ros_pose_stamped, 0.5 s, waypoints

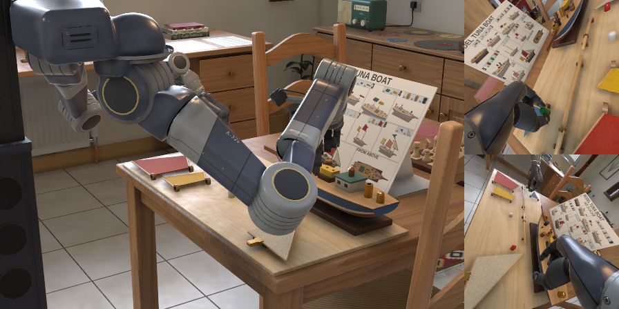R 496 -167 166, 0 0 -100, 51 86 0, 14, tips 15 26 125, 15 68 125, 6 43 74, -10 41 66, -21 40 60. L 561 362 65, 0 0 -100, -73 68 0, 5, tips 15 -33 125, 16 -61 126, 6 -44 67, -9 -41 59, -21 -40 54. Base. Camera -359 -1230 651, 50 81 -32, 85 -52 -1
right_pose: {position: {x: 0.4964, y: -0.1666, z: 0.1656}, orientation: {x: -0.262, y: -0.965, z: 0.001, w: 0.000}}
right_gripper: {position: 0.0141}
right_thumb: {thumb_x: 0.0147, thumb_y: 0.0263, thumb_z: 0.1247}
right_index: {index_x: 0.0153, index_y: 0.0678, index_z: 0.1251}
right_middle: {middle_x: 0.0061, middle_y: 0.0431, middle_z: 0.0740}
right_ring: {ring_x: -0.0099, ring_y: 0.0407, ring_z: 0.0665}
right_little: {little_x: -0.0211, little_y: 0.0395, little_z: 0.0597}
left_pose: {position: {x: 0.5609, y: 0.3618, z: 0.0652}, orientation: {x: 0.401, y: -0.916, z: 0.001, w: 0.000}}
left_gripper: {position: 0.0050}
left_thumb: {thumb_x: 0.0154, thumb_y: -0.0327, thumb_z: 0.1248}
left_index: {index_x: 0.0158, index_y: -0.0614, index_z: 0.1262}
left_middle: {middle_x: 0.0065, middle_y: -0.0440, middle_z: 0.0665}
left_ring: {ring_x: -0.0095, ring_y: -0.0409, ring_z: 0.0594}
left_little: {little_x: -0.0214, little_y: -0.0403, little_z: 0.0541}
base: {forward: 0.0000, left: 0.0000, turn_left: 0.000}

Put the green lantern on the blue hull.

right_pose: {position: {x: 0.4965, y: -0.1673, z: 0.1655}, orientation: {x: -0.262, y: -0.965, z: 0.001, w: 0.000}}
right_gripper: {position: 0.0144}
right_thumb: {thumb_x: 0.0149, thumb_y: 0.0270, thumb_z: 0.1247}
right_index: {index_x: 0.0152, index_y: 0.0674, index_z: 0.1251}
right_middle: {middle_x: 0.0059, middle_y: 0.0434, middle_z: 0.0742}
right_ring: {ring_x: -0.0100, ring_y: 0.0407, ring_z: 0.0659}
right_little: {little_x: -0.0217, little_y: 0.0393, little_z: 0.0589}
left_pose: {position: {x: 0.5990, y: 0.2009, z: 0.1498}, orientation: {x: 0.559, y: -0.829, z: 0.000, w: -0.001}}
left_gripper: {position: 0.0000}
left_thumb: {thumb_x: 0.0161, thumb_y: -0.0410, thumb_z: 0.1228}
left_index: {index_x: 0.0169, index_y: -0.0533, index_z: 0.1241}
left_middle: {middle_x: 0.0064, middle_y: -0.0439, middle_z: 0.0663}
left_ring: {ring_x: -0.0096, ring_y: -0.0407, ring_z: 0.0600}
left_little: {little_x: -0.0211, little_y: -0.0397, little_z: 0.0547}
